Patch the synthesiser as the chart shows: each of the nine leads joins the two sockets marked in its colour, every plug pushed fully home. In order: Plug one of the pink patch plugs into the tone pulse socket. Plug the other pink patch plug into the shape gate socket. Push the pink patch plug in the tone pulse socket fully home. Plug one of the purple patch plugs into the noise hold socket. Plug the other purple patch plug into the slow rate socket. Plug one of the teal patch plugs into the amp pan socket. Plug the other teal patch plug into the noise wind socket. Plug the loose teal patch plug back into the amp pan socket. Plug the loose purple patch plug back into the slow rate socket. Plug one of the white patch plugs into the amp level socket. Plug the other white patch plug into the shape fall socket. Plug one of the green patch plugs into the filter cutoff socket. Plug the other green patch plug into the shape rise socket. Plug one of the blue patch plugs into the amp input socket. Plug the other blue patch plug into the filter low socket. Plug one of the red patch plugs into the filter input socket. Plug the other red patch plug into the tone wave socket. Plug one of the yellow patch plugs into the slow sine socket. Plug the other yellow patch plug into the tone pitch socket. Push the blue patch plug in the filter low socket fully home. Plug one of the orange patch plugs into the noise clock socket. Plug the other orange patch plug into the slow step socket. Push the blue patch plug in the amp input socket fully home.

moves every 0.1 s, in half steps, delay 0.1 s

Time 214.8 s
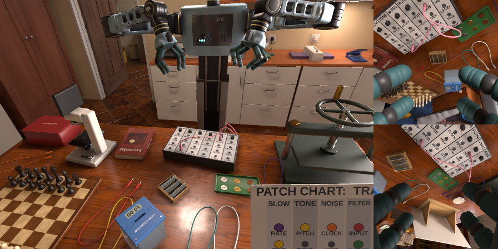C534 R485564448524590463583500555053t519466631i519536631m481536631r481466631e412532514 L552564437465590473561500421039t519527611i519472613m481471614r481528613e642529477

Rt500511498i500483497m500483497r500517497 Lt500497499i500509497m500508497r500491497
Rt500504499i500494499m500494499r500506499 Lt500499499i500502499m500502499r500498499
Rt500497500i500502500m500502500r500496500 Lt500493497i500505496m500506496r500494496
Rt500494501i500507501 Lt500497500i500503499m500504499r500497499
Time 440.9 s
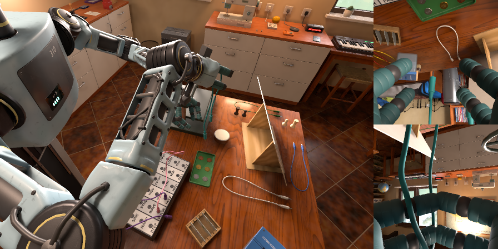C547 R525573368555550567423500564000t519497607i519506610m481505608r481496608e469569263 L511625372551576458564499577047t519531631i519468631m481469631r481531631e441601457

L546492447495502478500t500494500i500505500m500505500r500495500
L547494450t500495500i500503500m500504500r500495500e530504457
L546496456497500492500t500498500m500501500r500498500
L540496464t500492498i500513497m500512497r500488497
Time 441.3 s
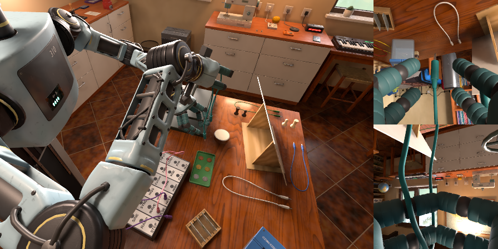C547 R525573368555550567423500564000t519497607i519506610m481505608r481496608e470569263 L519624364559568456565493576031t519524631i519476631m481476631r481525631e444603450

L529496472t500499500i500501500m500501500r500499500
L518498482r500499500
L506498492
Lm500498501
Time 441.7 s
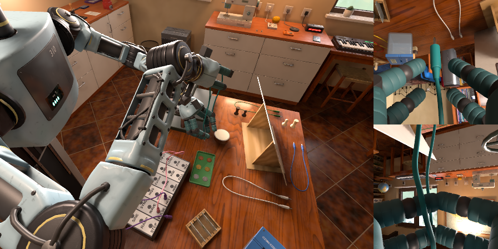C547 R525573368555550567423500564000t519497607i519506610m481505608r481496608e469569263 L525624358560567456565493576024t519521631i519481630m481480630r481521631e449603444

hold
hold
hold
hold
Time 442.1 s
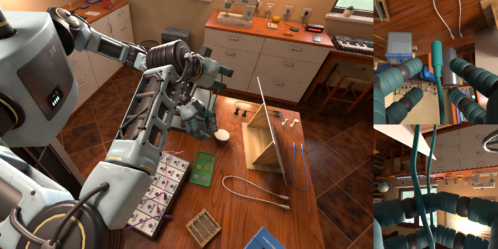C547 R525573368555550567423500564000t519497607i519506610m481505608r481496608e469569263 L525624358560567456564493576027t519522631i519478631m481478631r481521631e449603444

hold
hold
hold
hold
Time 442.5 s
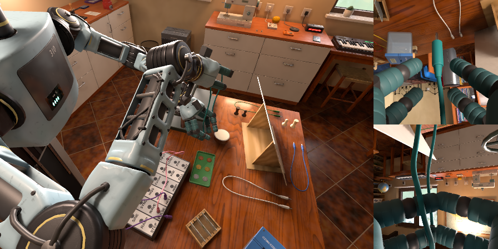C547 R525573368555550567423500564000t519497607i519506610m481505608r481496608e469569263 L525624358560567456564493576027t519522631i519478631m481478631r481521631e449603444

hold
L490502511
L484504519
L484504519
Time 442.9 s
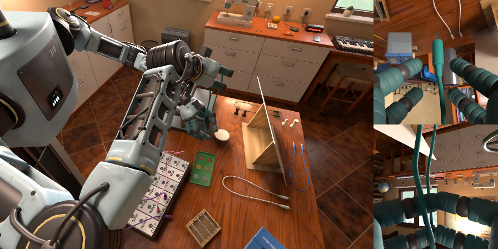C547 R525573368555550567423500564000t519497607i519506610m481505608r481496608e469569263 L525624358560567456564493576027t519522631i519478631m481478631r481521631e449603444

hold
hold
hold
hold
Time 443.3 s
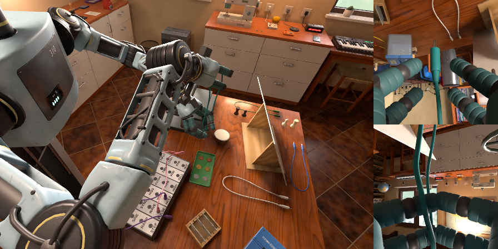C547 R525573368555550567423500564000t519497607i519506610m481505608r481496608e469569263 L523625361560566456564493576027t519522631i519478631m481478631r481521631e447603447

hold
hold
hold
L500498500
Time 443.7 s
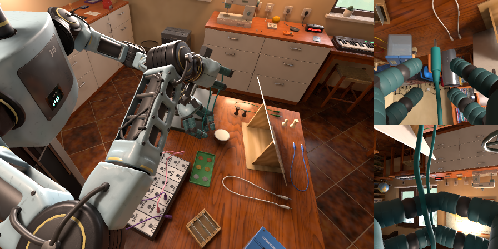C547 R525573368555550567423500564000t519497607i519506610m481505608r481496608e469569263 L523625361560567456564493576027t519522631i519478631m481478631r481521631e447603447

hold
hold
hold
hold
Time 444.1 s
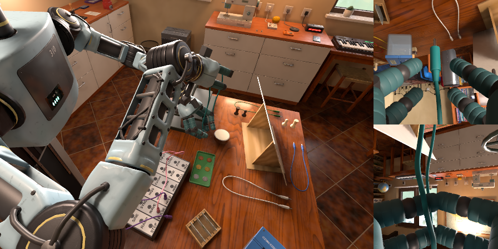C547 R525573368555550567423500564000t519497607i519506610m481505608r481496608e469569263 L524625361560567456564493576027t519522631i519478631m481478631r481521631e447603447

hold
L497500501
L496502503
hold
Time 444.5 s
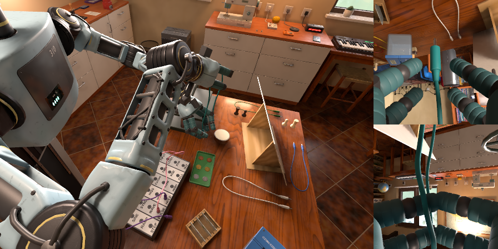C547 R525573368555550567423500564000t519497607i519506610m481505608r481496608e469569263 L524625361560567456564493576027t519522631i519478631m481478631r481521631e447603447

hold
hold
hold
hold
hold
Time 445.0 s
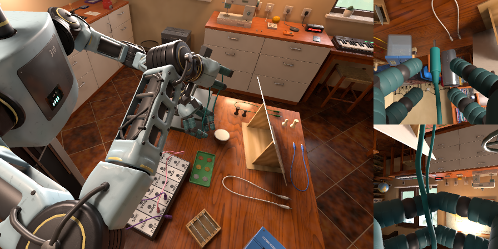C547 R525573368555550567423500564000t519497607i519506610m481505608r481496608e469569263 L523625361560567456564493576027t519522631i519478631m481478631r481521631e447603447

Lt500494500i500504500m500505500r500496500
L497496501
Lt500494500i500504500m500505500r500496500
Lt500494500i500504500m500505500r500496500
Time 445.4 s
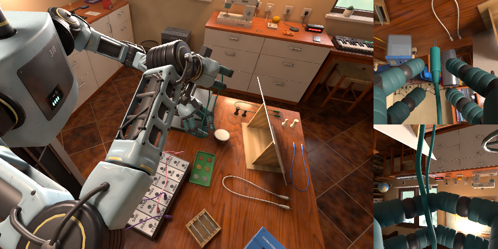C547 R525573368555550567423500564000t519497607i519506610m481505608r481496608e469569263 L523625361560567456564493576019t519517631i519481631m481482631r481518631e447603447

Lt500494500i500504500m500505500r500496500
Lt500494500i500504500m500505500r500496500
Lt500494500i500504501m500505500r500496501
Lt500494500i500504501m500505500r500496501
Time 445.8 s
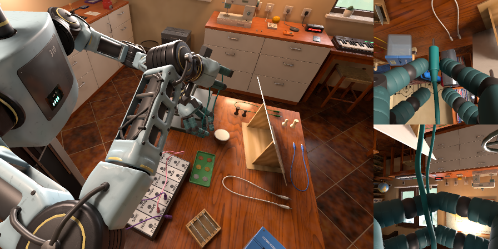C547 R525573368555550567423500564000t519497607i519506610m481505608r481496608e469569263 L523625361560567456564493576009t519510632i519485631m481487631r481514631e447603447

Lt500500499i500499500m500505500r500495500
Li500500499m500505500r500494500
Lt500501499m500505500r500494500
Lr500495500
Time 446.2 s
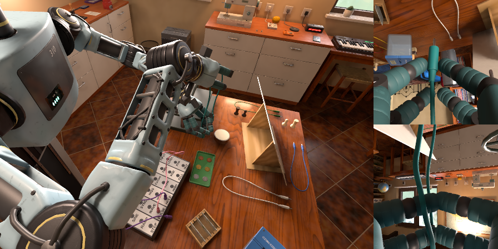C547 R525573368555550567423500564000t519497607i519506610m481505608r481496608e469569263 L523625361560567456564493576010t519510631i519484632m481493631r481509631e447603447

Lt500489495i500518493m500515492r500485492
Lt500479489i500532482m500529480r500472480
Lt500473483i500540472m500537469r500463469
Lr500465470
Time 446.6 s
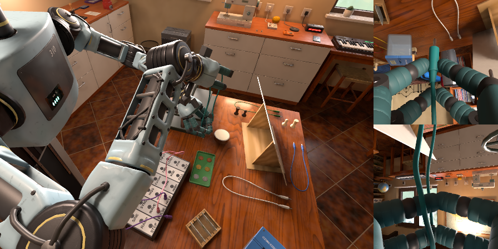C547 R525573368555550567423500564000t519497607i519506610m481505608r481496608e469569263 L523625361560567456564493576004t519508630i519487631m481495630r481505630e447603447

Li500539472r500465471
hold
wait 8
L489496508
L475490519
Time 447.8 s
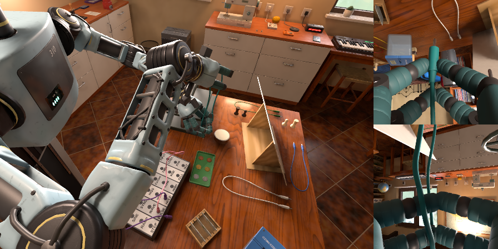C547 R525573368555550567423500564000t519497607i519506610m481505608r481496608e469569263 L523625361560567456564493576004t519507630i519487631m481496630r481505630e447603447

L457482537
L440474553
L429470568
L423470571e443470579
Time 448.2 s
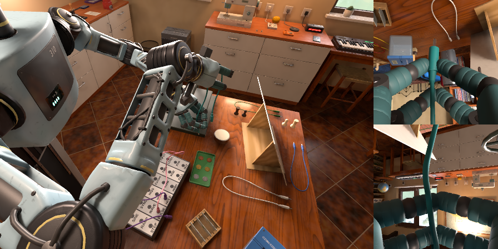C547 R525573368555550567423500564000t519497607i519506610m481505608r481496608e469569263 L518623366560566456564492576004t519507630i519487631m481496630r481505630e443603453

L427470567
L440476555
L457482537
hold
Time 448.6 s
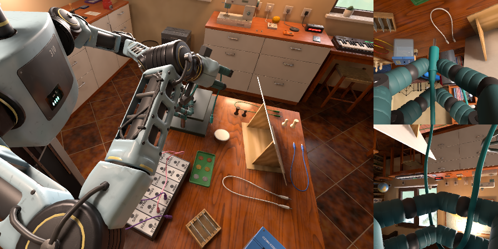C547 R525573368555550567423500564000t519497607i519506610m481505608r481496608e469569263 L506618377561566456564492576004t519507630i519487631m481496630r481505630e433598465

L490496506
Lt500476485i500540471
hold
hold
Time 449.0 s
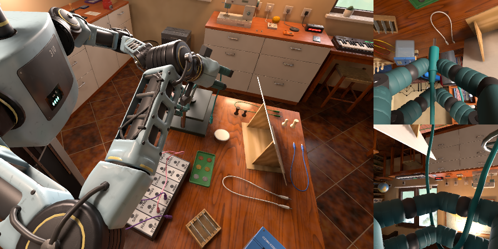C547 R525573368555550567423500564000t519497607i519506610m481505608r481496608e469569263 L503617380560566456564493576004t519507630i519487631m481496630r481505630e431596468

hold
hold
hold
hold
hold
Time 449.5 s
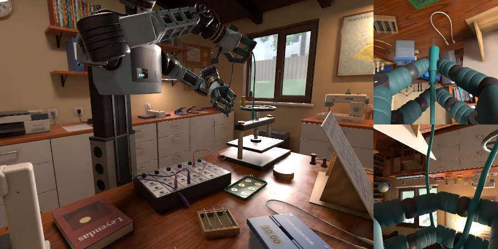C510 R558478433582550529467500594000t519497607i519506610m481505608r481496608e456474372 L545522454528567431594493532004t519507630i519487631m481496630r481505630e528501567

hold
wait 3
B498500498
B488500487
B473501472
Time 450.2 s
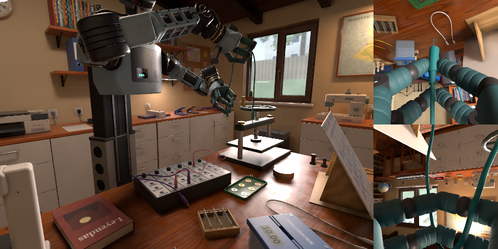C510 R558478432582550528467500595000t519497607i519506610m481505608r481496608e455474372 L545522454528567431595493532004t519507630i519487631m481496630r481505630e528501566

B463501461
B465501463
B477500476
hold
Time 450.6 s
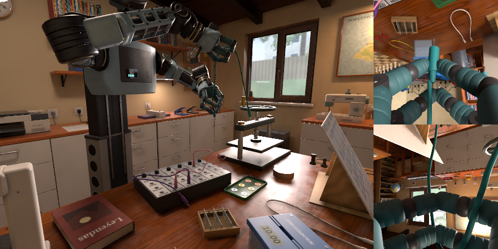C510 R538477428584549520476500597000t519497607i519506610m481505608r481496608e432474376 L528521450522566428597492523004t519507630i519487631m481496630r481505630e523501564

hold
hold
hold
hold
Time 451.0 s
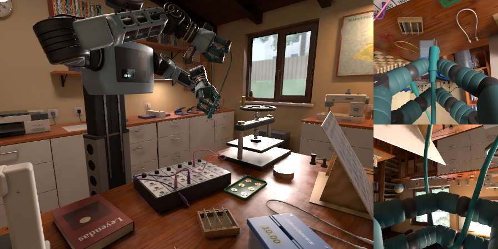C510 R539478426584550519478499598000t519497607i519506610m481505608r481496608e429474377 L528522448520567428597493521004t519507630i519487631m481496630r481505630e523501563

hold
hold
hold
hold
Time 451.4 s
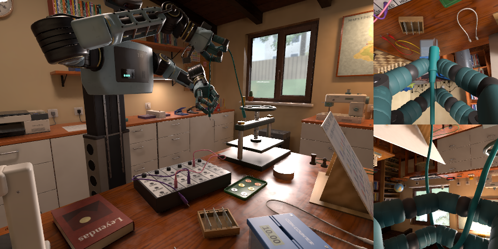C510 R536477427585550519478500598000t519497607i519506610m481505608r481496608e429474377 L526521449521566428597492521004t519507630i519487631m481496630r481505630e523501563

hold
hold
hold
hold
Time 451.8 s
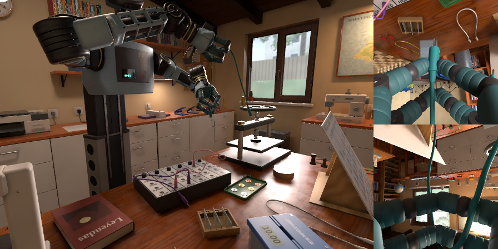C510 R537478426584550519478500598000t519497607i519506610m481505608r481496608e429474377 L527522449521567428597493521004t519507630i519487631m481496630r481505630e523501563

hold
hold
hold
hold
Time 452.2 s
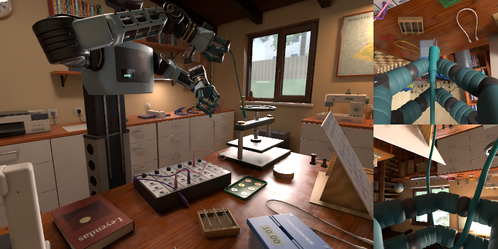C510 R537478426584550519478500598000t519497607i519506610m481505608r481496608e429474377 L527522449521567428597493521004t519507630i519487631m481496630r481505630e523501563

hold
hold
hold
hold
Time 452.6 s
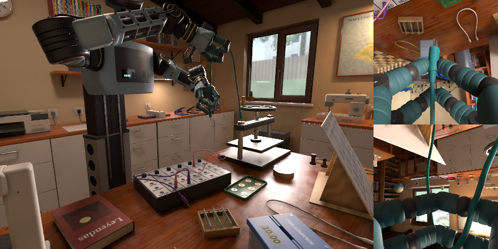C510 R537478426584550519478500598000t519497607i519506610m481505608r481496608e429474377 L527522449521566428597493521004t519507630i519487631m481496630r481505630e523501563

hold
Lt500476486i500540470
R488502501 L489504493
R462514497i500480479r500518482 L469518467502502504500
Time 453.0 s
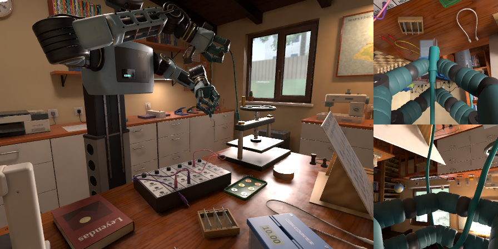C510 R537478426584550519478500598000t519497607i519506610m481505608r481496608e429474377 L527522449521567428597493521004t519507630i519487631m481496630r481505630e523501563

R433526492m500482482 L447534438507502507500
R413534487 L429542418507504511500
R406538484 L422546410509504511500
R404538486 L420548411509504511500e485538391
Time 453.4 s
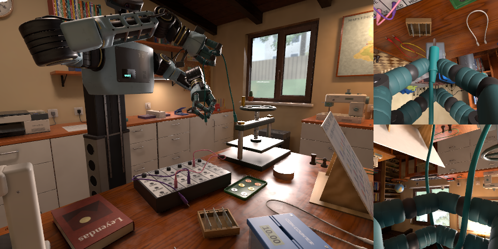C510 R529481425585550519478500598000t519497607i519506610m481505608r481496608e421476374 L520526441517569430598496520004t519507630i519487631m481496630r481505630e522507553

R407538490i500481479 L420548413509504511500e479530391
R409540492 L422548414507504511500e473526396
R415542493 L429550420507504509500e468524408
R433554494 L445560439505502508500e468522432
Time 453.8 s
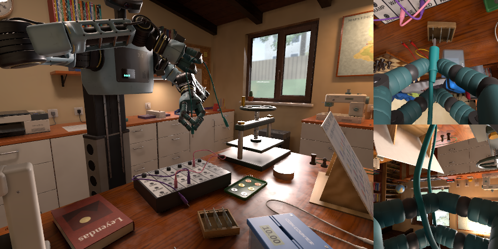C510 R513487423585549519478500598000t519497607i519506610m481505608r481496608e404477372 L507535425511574433598501518004t519507630i519487631m481496630r481505630e519513534

R453566496 L462570459
R476580500 L480582482500500504500t500475484i500539472
R490586503 L492588495
R496590504 L498592504
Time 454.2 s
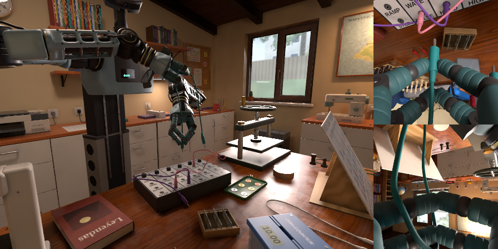C510 R504498421585549519478500598000t519497607i519506610m481505608r481496608e392478373 L499546416508576435598504517004t519507630i519487631m481496630r481505630e514517526

R498588504 L500588504
R496580504 L501578506
R496566504 L499566506e488512505
R498548502 L499548506
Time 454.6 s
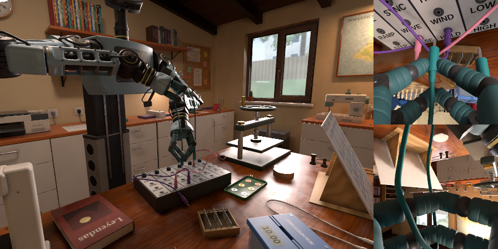C510 R504513422585550519478500598000t519497607i519506610m481505608r481496608e391483374 L499561416507576435598505517004t519507630i519487631m481496630r481505630e510521527

R498532502t500511491 L501532506
R500516504
hold
hold
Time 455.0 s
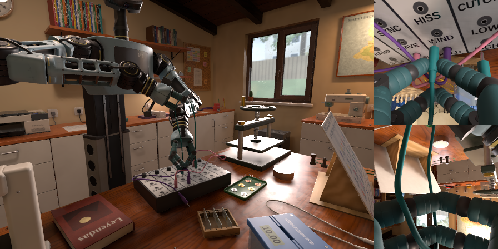C510 R504520421585550519478500598000t519497607i519506610m481505608r481496608e390485375 L499568417507576435598505517004t519507630i519487631m481496630r481505630e509522528

hold
hold
hold
L500498504
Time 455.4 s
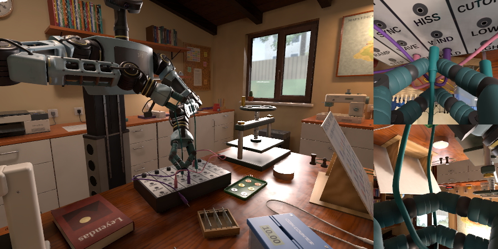C510 R504520422585550519478500598000t519497607i519506610m481505608r481496608e391486375 L499568417507576435598505517004t519507630i519487631m481496630r481505630e509522528

R500498504
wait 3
R498500502 L500502500502500500500
R498502502 L502504498504500500500
R498504502 L502506498
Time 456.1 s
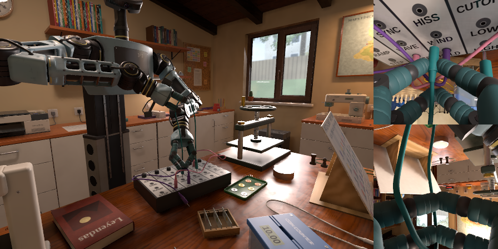C510 R504520422585550519478500598000t519497607i519506610m481505608r481496608e391486375 L499568417507576435598505517004t519507630i519487631m481496630r481505630e509522528

R500506502 L502506500
R500508504 L500508502502500500500
R500510504 L500512502
R500514504 L500516502
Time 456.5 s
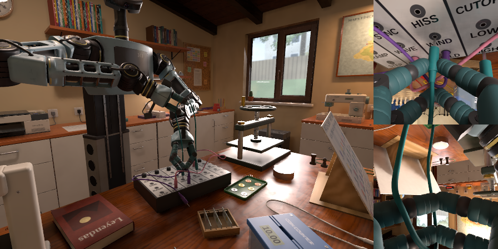C510 R504521422584550519478499598000t519497607i519506610m481505608r481496608e391486375 L500569416507577436598505517004t519507630i519487631m481496630r481505630e509522527

R498518502 L502520502
R498518502 L502522504
R500514502 L502526504
L504528504
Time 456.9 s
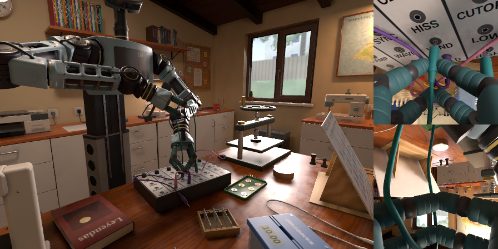C510 R504523422585550519478500598000t519497607i519506610m481505608r481496608e391487375 L500571416507577436599505516004t518507629i519487631m481495630r481504630e508522527

L504526502
L504524504
hold
L504522504
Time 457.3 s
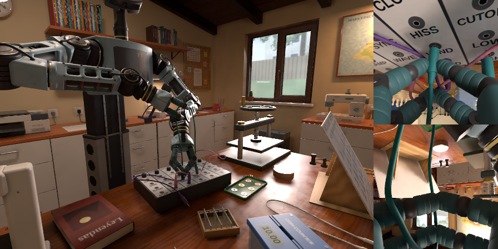C510 R504524422585550519478500598000t519497607i519506610m481505608r481496608e391488375 L499573416507576436599505516003t518507629i519487631m481495630r481504629e507523527

hold
R500500500
hold
hold
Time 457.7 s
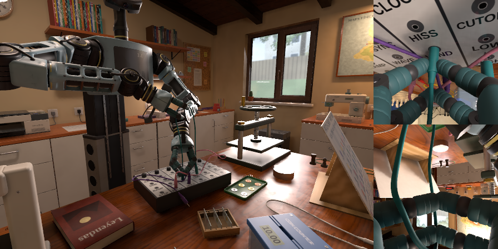C510 R504525422585550519478500598000t519497607i519506610m481505608r481496608e391488375 L500574416507576436599505516004t518507629i519487631m481495631r481504629e507523527

hold
L502510502
L502504502
L502500502
